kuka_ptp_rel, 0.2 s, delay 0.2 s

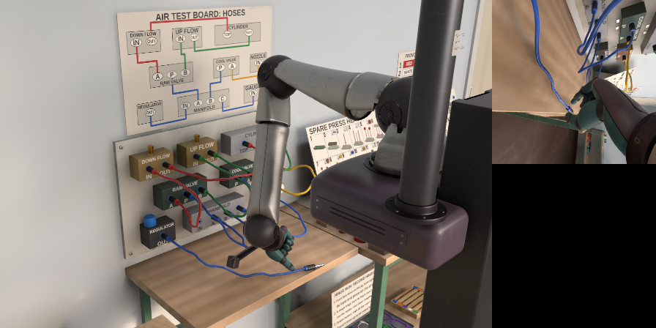R joints 3 89 22 106 62 -78 -47, 383 -42 902, -24 -55 -80, 90 -43 3, 10, tips 15 29 124, 15 65 126, 7 43 74, -10 40 66, -22 39 60. Torso joints 967. Base. Camera -405 790 1604, 71 -61 -35, -66 -75 0

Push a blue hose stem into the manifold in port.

PTP_REL {A1 1.42, A2 0.30, A3 -1.73, A4 -0.13, A5 -2.05, A6 1.03, A7 0.14}
GRIP(10.6)
